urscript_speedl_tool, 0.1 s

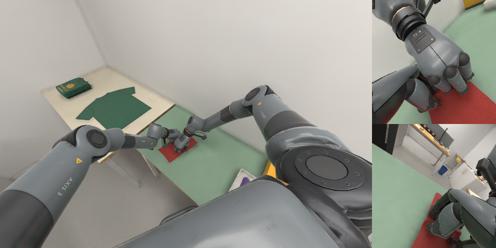R -25 721 371, -1 100 2, -81 0 -59, 14, tips 17 26 124, 24 57 126, 6 55 125, -13 40 67. L -68 722 433, 0 100 0, -81 0 -59, 16, tips 16 -29 124, 25 -61 125, 6 -60 124, -13 -41 66. Base. Camera 739, 0 77 63, 100 0 0

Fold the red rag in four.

speedl(in_tool([0.000, 0.000, 0.000, 0.00, 0.00, 0.00]), a=5) # right
rq_move(239) # right
set_thumb([0.000, 0.000, 0.000]) # right
set_index([-0.002, -0.024, 0.001]) # right
set_middle([0.000, -0.019, 0.004]) # right
set_ring([0.000, 0.000, 0.000]) # right
speedl(in_tool([0.000, 0.000, 0.000, 0.00, 0.00, 0.00]), a=5) # left
rq_move(230) # left
set_thumb([0.006, 0.023, 0.001]) # left
set_index([-0.006, 0.017, 0.001]) # left
set_middle([0.000, 0.015, -0.003]) # left
set_ring([0.000, 0.000, 0.000]) # left
set_base([0.000, 0.000, 0.00])
